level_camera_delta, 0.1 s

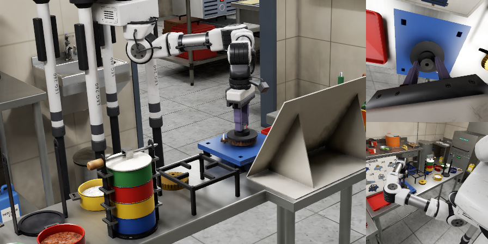R 146 652 1771, 1 100 0, -48 0 -88, 40. Camera 760, -2 34 94, 100 5 0

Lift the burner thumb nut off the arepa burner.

R500500500500559500500
